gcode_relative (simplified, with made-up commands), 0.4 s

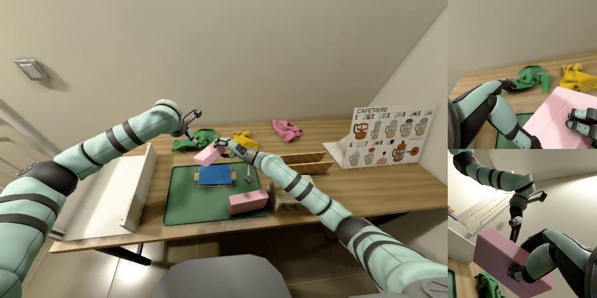R 509 -17 1014, 45 69 -58, 35 46 82, 29, tips 13 17 104, 17 59 105, 3 59 105. L 538 68 1036, -5 -50 -87, -87 -41 29, 81, tips 13 28 92, 18 -107 92, 3 -108 93. Base. Head -4 43. Camera 106 -7 1444, 69 -5 -73, -7 -100 0

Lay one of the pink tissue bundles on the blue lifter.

T1 G91 G1 X5.7 Y32.4 Z11.4 A13.1 B-5.9 C-11.1 S14.7
T2 G91 G1 X5.0 Y11.2 Z27.2 A-4.6 B3.1 C4.9 S80.6
